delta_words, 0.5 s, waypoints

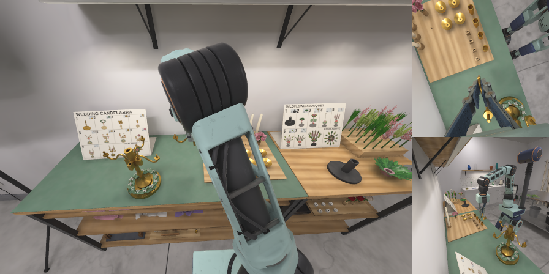R -73 423 504, 15 99 0, -3 0 -100, 7. Base. Camera 677, 0 64 77, 100 0 0

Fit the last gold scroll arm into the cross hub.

R left 91 up 37 near 46 ccw 34 tipleft 1 close 7
